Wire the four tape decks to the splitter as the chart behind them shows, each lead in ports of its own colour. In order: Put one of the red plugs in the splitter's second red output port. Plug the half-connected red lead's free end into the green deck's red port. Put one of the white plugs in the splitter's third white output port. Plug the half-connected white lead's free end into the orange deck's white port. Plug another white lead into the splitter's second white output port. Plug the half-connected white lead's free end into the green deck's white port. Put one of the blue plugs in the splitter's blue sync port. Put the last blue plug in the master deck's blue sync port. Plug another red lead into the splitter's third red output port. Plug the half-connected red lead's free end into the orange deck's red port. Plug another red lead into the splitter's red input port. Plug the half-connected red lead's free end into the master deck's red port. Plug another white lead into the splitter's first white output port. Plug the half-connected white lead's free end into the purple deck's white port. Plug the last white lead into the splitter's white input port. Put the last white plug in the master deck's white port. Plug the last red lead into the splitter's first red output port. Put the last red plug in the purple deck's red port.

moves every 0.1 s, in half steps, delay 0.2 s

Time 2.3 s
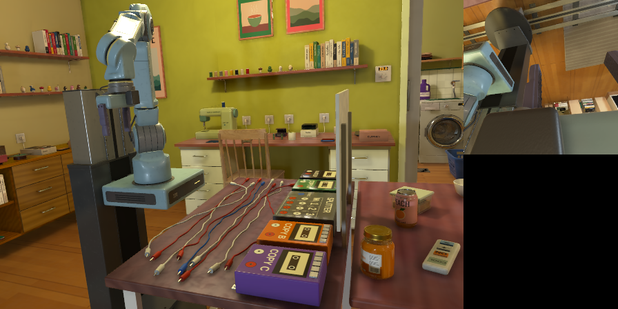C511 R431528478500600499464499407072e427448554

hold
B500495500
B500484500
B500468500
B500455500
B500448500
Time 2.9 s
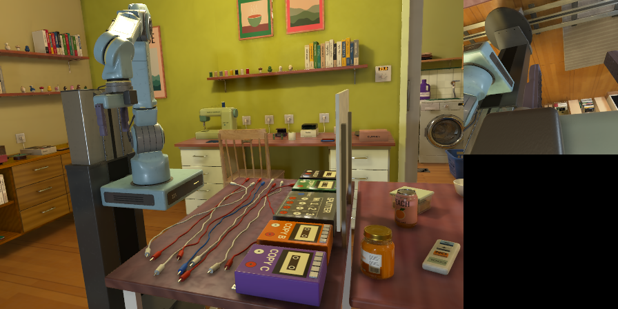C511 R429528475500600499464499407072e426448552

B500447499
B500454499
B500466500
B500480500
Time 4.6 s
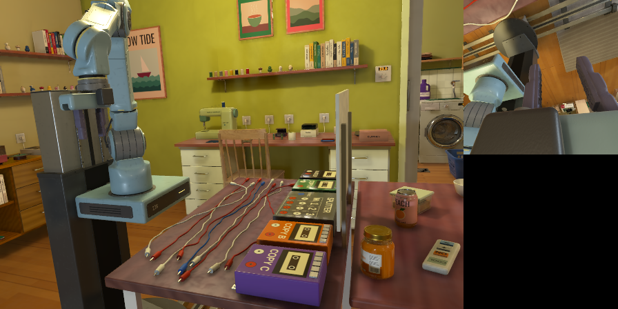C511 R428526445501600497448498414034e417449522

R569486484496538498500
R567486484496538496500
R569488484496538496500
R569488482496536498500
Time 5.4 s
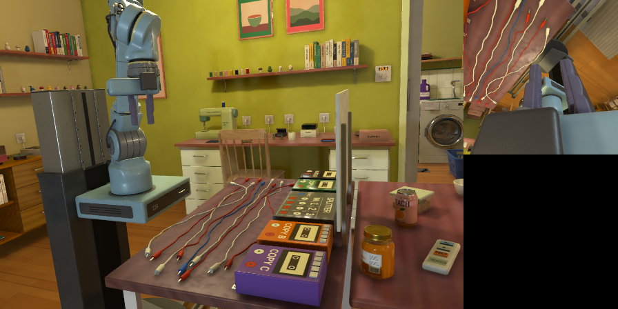C511 R456521439501600491412496452023e430452517

R569486484496536498500
R567488484496536498500
R567488482496538498500
R565488482496538496500
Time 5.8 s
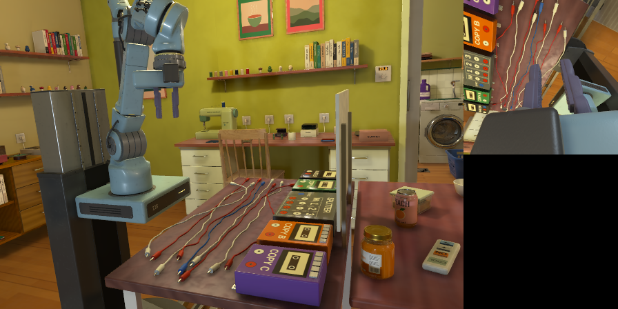C511 R471518435499599488402496479023e439456514

R565488482494536496500
R565488482494534498500
R559490485496532498500
R543492490498524498500
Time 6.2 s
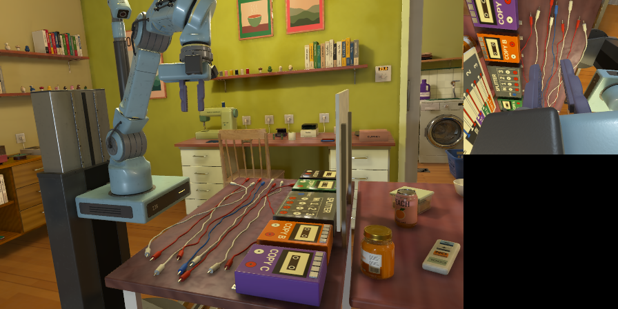C511 R487514431497599485401499511023e450463510

R528494492498516498500
R514498495
R504500498500502500500
hold
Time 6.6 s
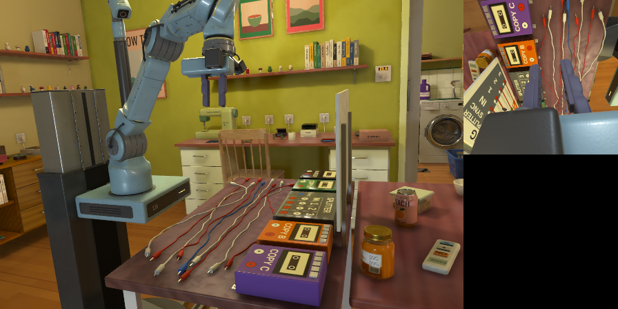C511 R497513428495598483404500529023e458469506

hold
hold
R500504500
R500510500e498510500
R500518500e498520500
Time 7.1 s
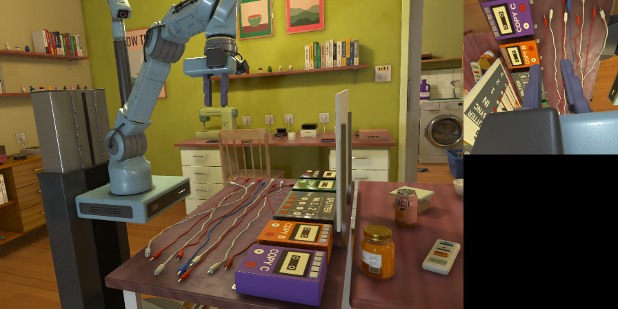C511 R497513428495598483405500530023e458470505

R500526500e498528500
R500532500e500534500
R500540500e500540502
R500546500e500540502
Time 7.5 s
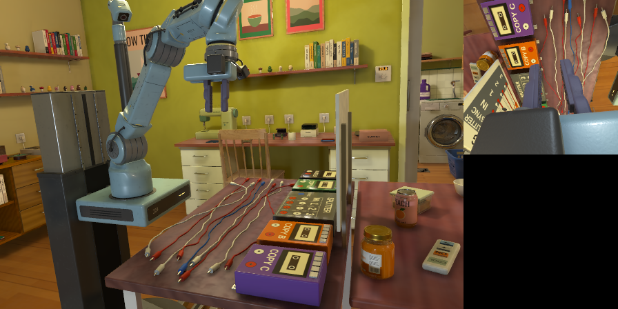C511 R498516428495598483405500530023e458473505

R500552500e500540502
R500544500e500540502
R500542500e500540502
R500538500e498538500
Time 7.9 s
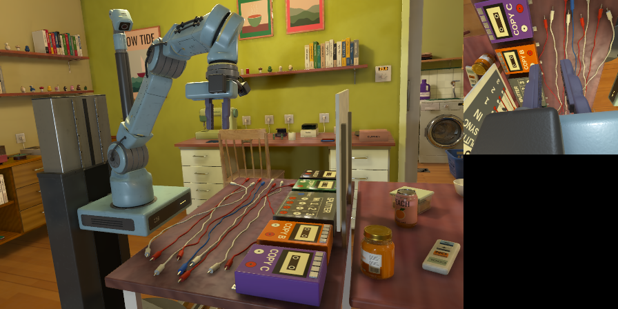C511 R497526428495598483405500530023e458482506

R500540500e498538500
R498536500e500538500
R498538500e500540502
R500538500e500540500
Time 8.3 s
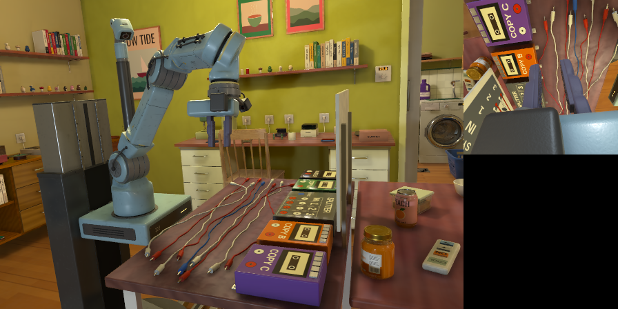C511 R498534428495598483405500530023e458490506

R500542500e500540500
R500542500e500540500
R500540500e500540500
R500538500e500540500
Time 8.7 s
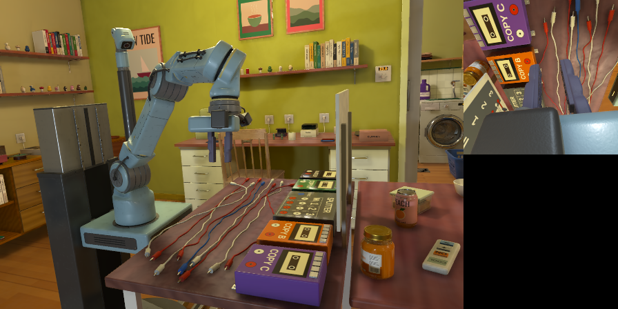C511 R497543428495598483405500530023e458499506

R500538500e500540500
R500538500e500540500
R500538500e500540500
R500538500e500540500
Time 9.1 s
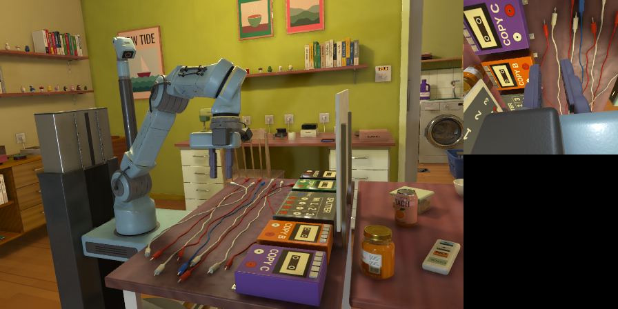C511 R497552428495598483405500530023e458508506

R500542500e500540500
R500542500e500540500
R500540500e500540500
R500540500e500540500
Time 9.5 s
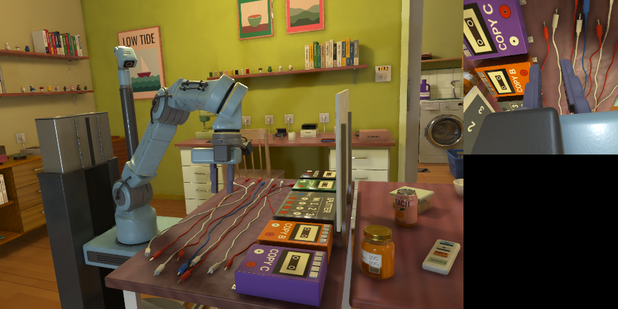C511 R497561428495598483405500530023e458516506

R500538500e500540500
R500540500e500540500
R500540500e500540500
R500540500e500540500
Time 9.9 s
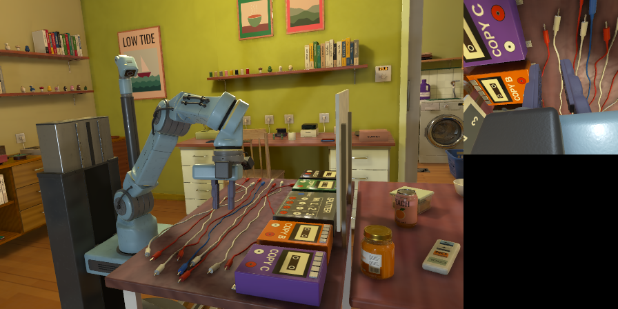C511 R497570428495598483405500530023e458525506

R500538500e500540500
R500540500e500540500
R500540500e500540500
R500540500e500540500
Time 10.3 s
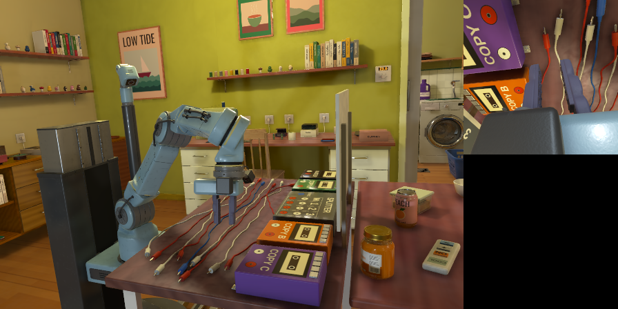C511 R497578428495598483405500530023e458534506

R500538500e500540500
R500538500e500540500
R500536500e500540500
R500530500e498540498
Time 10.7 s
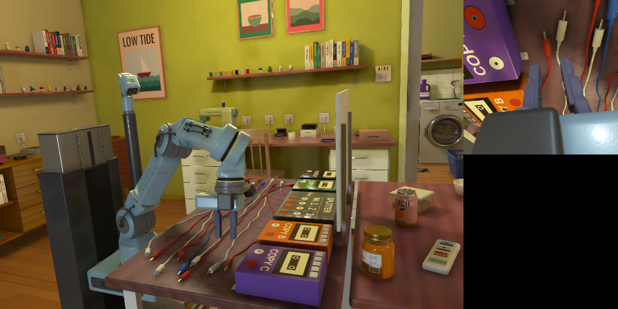C511 R497586428495598483405500530023e458542506

R500522500e498532498
R500514500e500518500
Re500506500
hold
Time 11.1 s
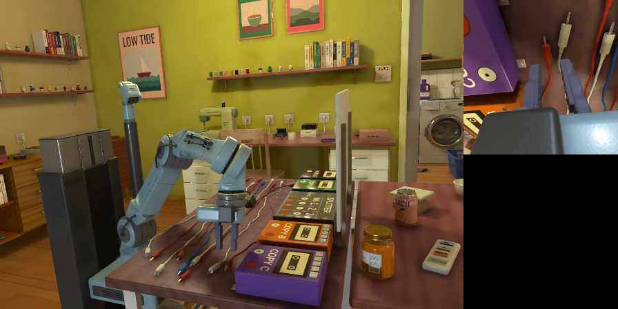C511 R497593428495598483405500530023e458551505

R500502500
hold
hold
R500516500500500500492
R500532502
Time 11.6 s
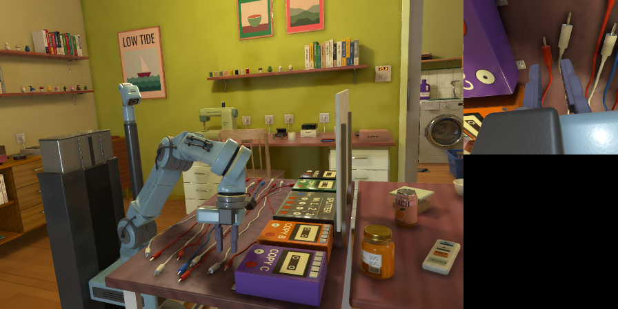C511 R497594428495598483405500530023e458551505

R500536502
R498530500
R500524500
R500518500
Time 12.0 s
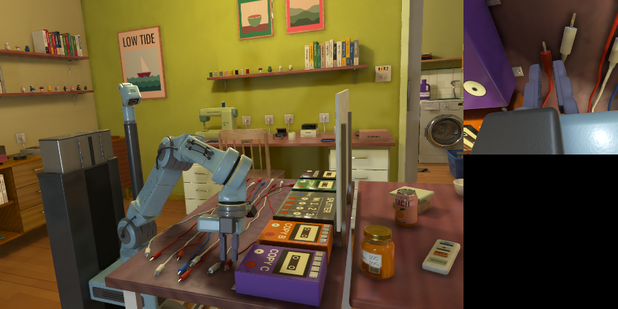C511 R497600428495598483405500530015e458551506

R500510500
R500512500500500500485
R498512502
R498510502
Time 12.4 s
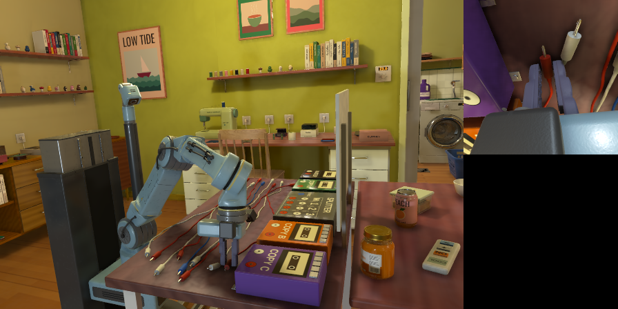C511 R497602428495598483405500530015e458551506

hold
hold
hold
R500492502502502498500
R498472502504502496500
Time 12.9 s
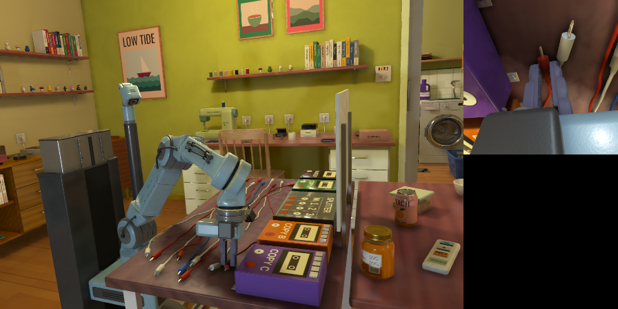C511 R496602428494598483404499530011e458551507

R496450506509508487500
R499440510517514479500
R509442522523518475500
R522450535525518475500
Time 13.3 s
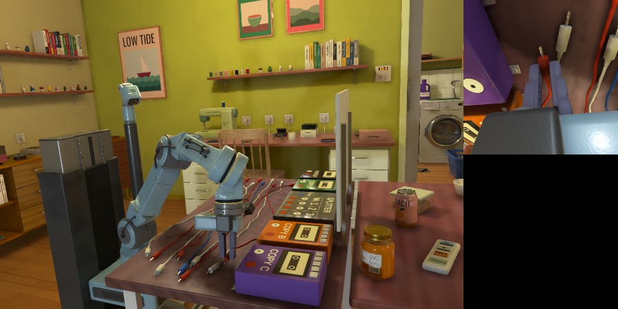C511 R496596429498599486405503532011e456550506

R530458542523518475500
R533464546523518475500
R535468548523518473500
R537470548523518473500
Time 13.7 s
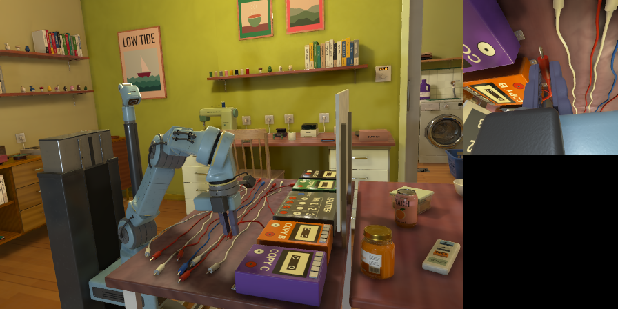C511 R499586435513599500411512544011e452548504

R537468548523518475500
R537470548523518475500
R535470548523518475500
R535472548523518475500
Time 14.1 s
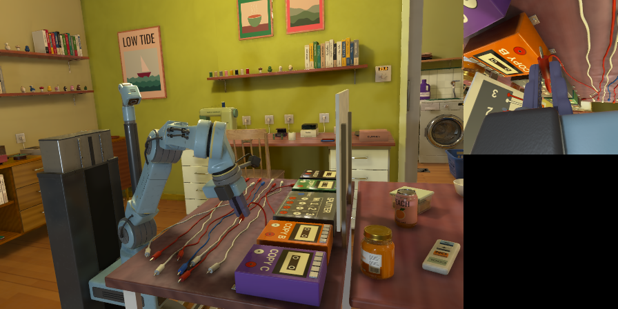C511 R508579446536592514423520560011e449545508

R537474548523518475500
R537476550521516475500
R537476550521518473500
R537478550523518473500
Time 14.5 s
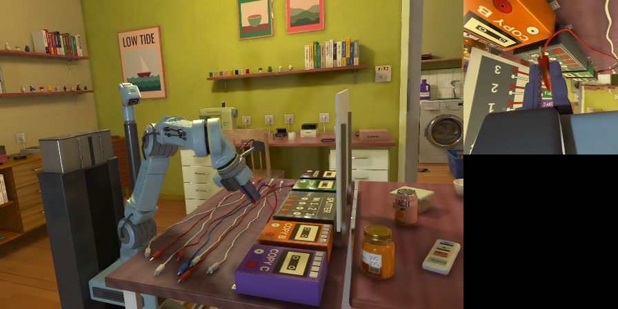C511 R516572457555580523436523574011e445541514

R539482550523518475500
R541486552523518475500
R539488552521518475500
R539492550521518475500
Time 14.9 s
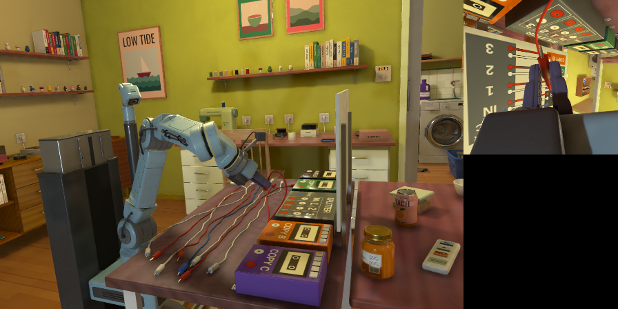C511 R524568468573563526451521585011e441536521

R539498552523518475500
R539504552523518475500
R532522542523518475500
R524542531521518475500
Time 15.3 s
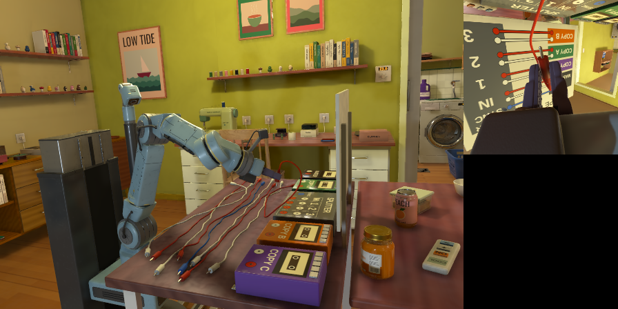C511 R533566479586544524467514593011e438533529

R513558517519516477500
R502562506517514481500
R500550500509508487500
R500534500
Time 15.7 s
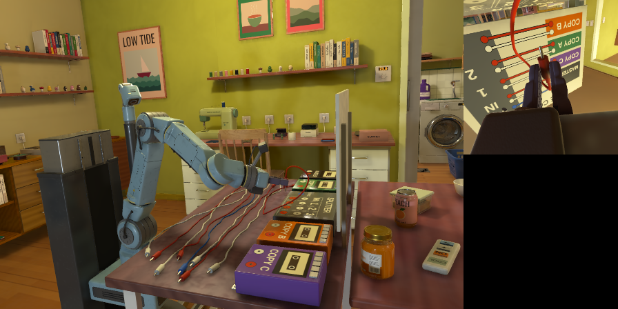C511 R538572486595526519479505598011e437532531

R500516498500500500500
hold
R500500500
hold
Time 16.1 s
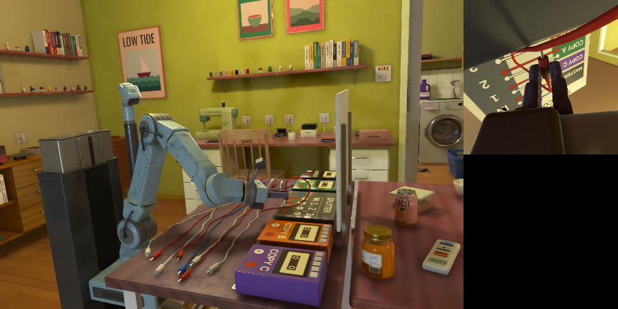C511 R538582486597518515484501599011e440534530

hold
hold
hold
hold
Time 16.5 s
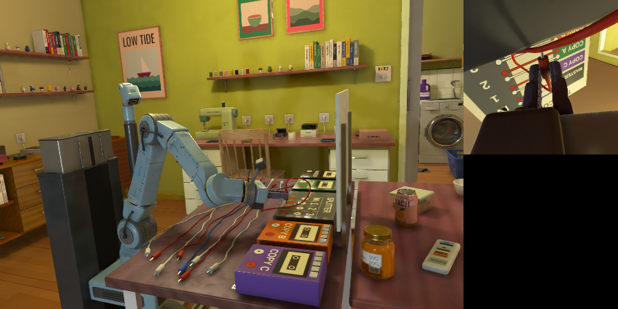C511 R538582486597518516484500599011e440534530

hold
hold
hold
R502504500
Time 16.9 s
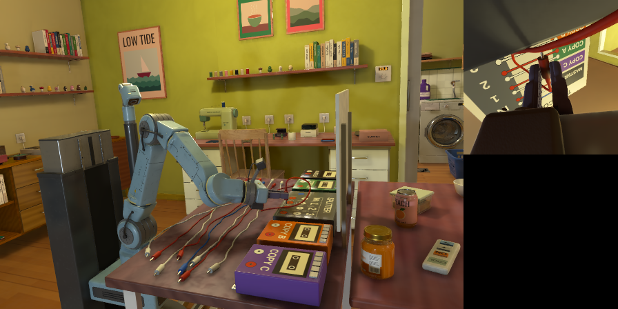C511 R538582486597518516484500599011e440534530

R502510500
R500514500
R500514500
R500514500
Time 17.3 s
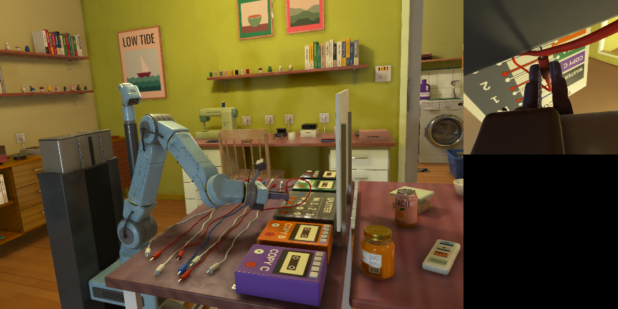C511 R538583486597518516484500599011e440534529

R500512500
R500510500
hold
hold
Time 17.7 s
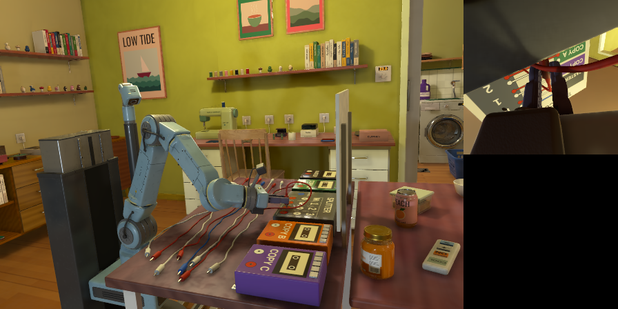C511 R538586486597518515484500599011e442534528

hold
hold
R502510500
R502520500500500502500
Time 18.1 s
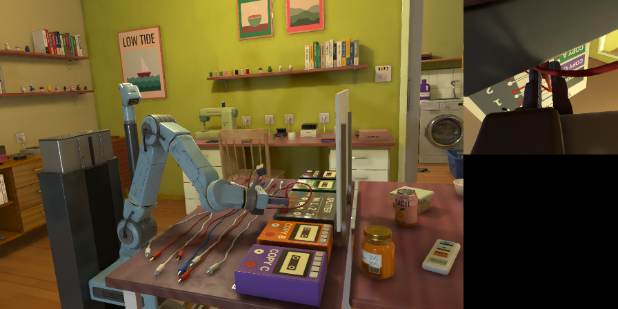C511 R538586486597518516484500599011e442535528

R502526502500500506500
R502528502500500508500
R502530502
hold
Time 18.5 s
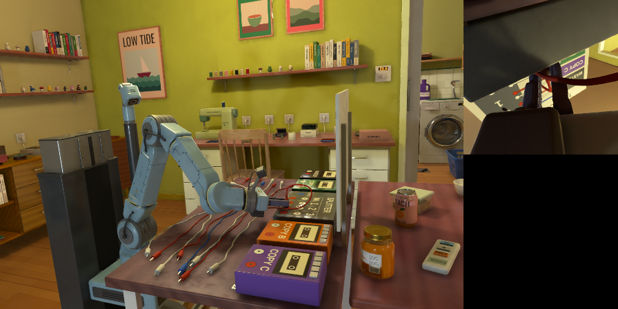C511 R538588486597518516484500599011e443535528

R502522502498500508500
R502516502498500506500
R502514502
hold
hold
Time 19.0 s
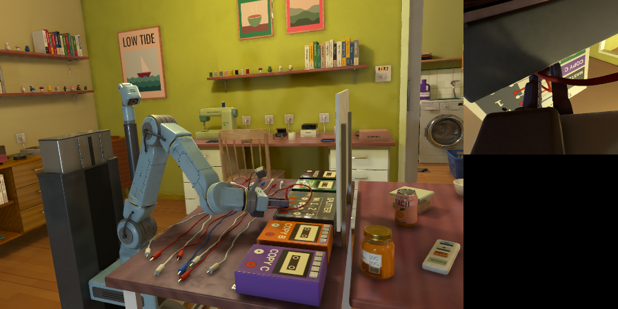C511 R538588486597517515485500599011e443535528

R502506500500498504500
R500500500500498502500
R500498502
hold
hold
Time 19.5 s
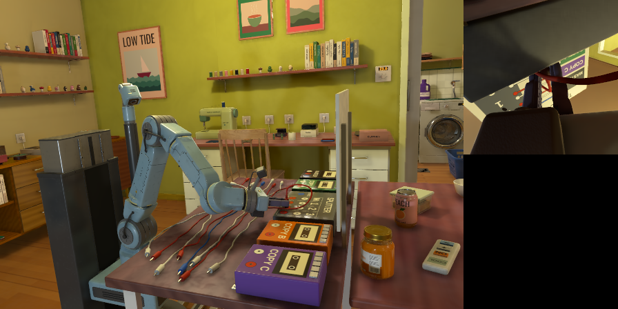C511 R538588486597518516484499599011e442535528

R500498500500500498510
R500498500500500498508
hold
hold
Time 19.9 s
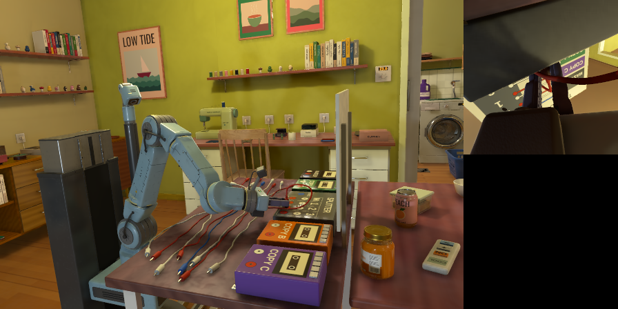C511 R538588486597518516484500599014e442535528

R500500500
R498500496
R488496493500500500504
R471492492
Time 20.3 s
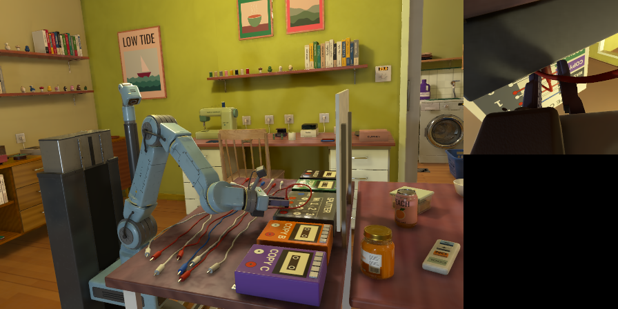C511 R538587486597518516484500599019e442535528

R450476493500498502500
R430456496498496504500
R428436508496494506500
R443420525496492508500
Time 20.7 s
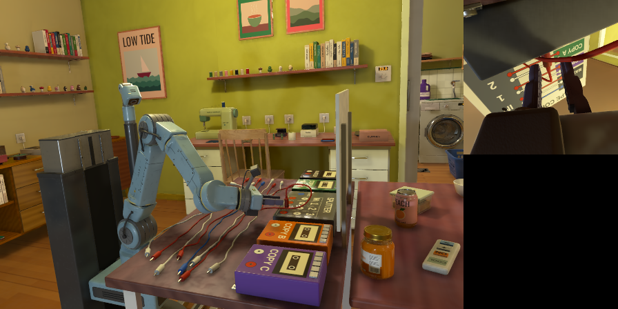C511 R532585484597518516483500599023e438533529

R464414544497490510500
R477420563497488510500
R494438580497488510500
R511458596497488510500
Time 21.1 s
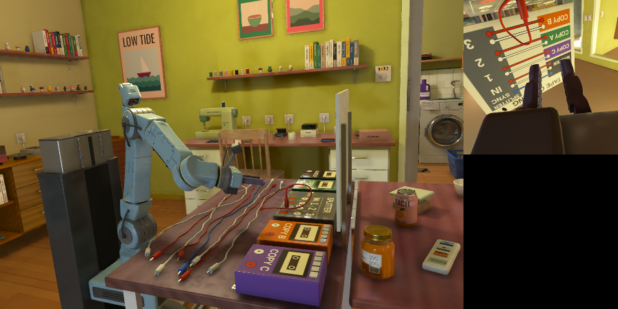C511 R520571488595523520479501598023e423528537

R526480603497490510500
R532496606495490510500
R538506606495488510500
R540514602497488510500
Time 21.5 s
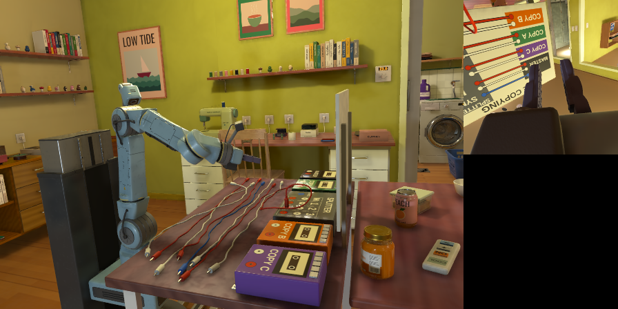C511 R520560506591531527471502596023e413526544

R542518600497490510500
R545522598497490510500
R547528596497488510500
R549534591497488510500
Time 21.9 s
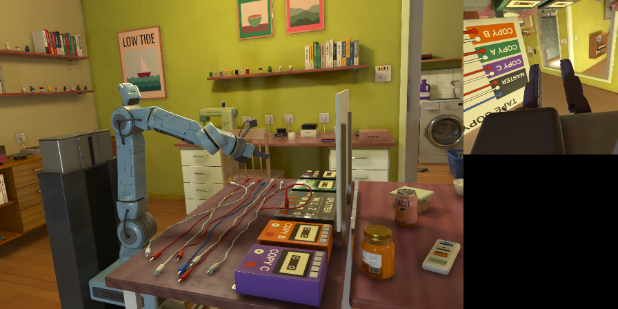C511 R530562531585540534462502593023e413526546

R551540587497490510500
R555546583495490510500
R554552577496490508500
R552560571496490508500
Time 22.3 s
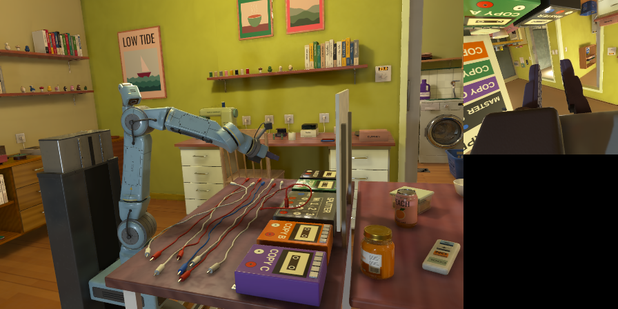C511 R541569551579547539455502589023e423527546

R545568558497490510500
R536576540497490510500
R525570523498492506500
R515552511498496504500
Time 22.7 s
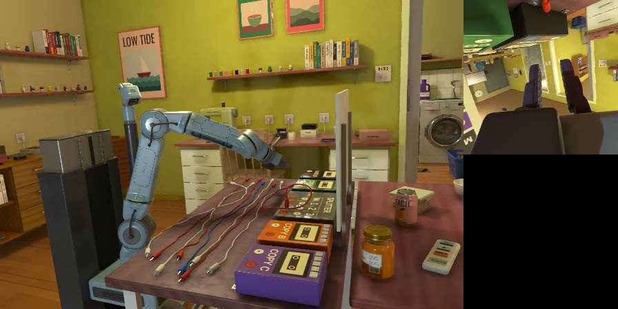C511 R552582566572554543448501585023e438531547

R504528504
R500510504500498500500
hold
hold
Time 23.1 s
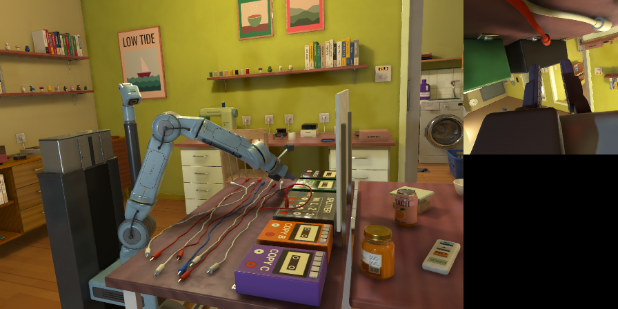C511 R556593570568557545445500584023e446534547

hold
hold
R504512506500500500490
R507526512
R507534512
